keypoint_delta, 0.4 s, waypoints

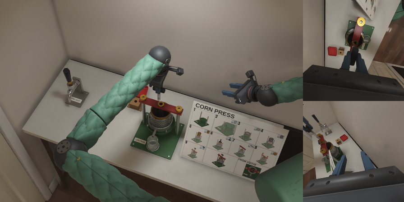R 327 1345 999, -60 56 57, 69 1 72, 44. L 23 1332 993, 0 100 0, -36 0 -93, 17. Base. Camera 2482, -1 82 57, 100 1 0

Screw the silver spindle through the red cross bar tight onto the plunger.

R500500501 L507509492505500510498501490 B500500500
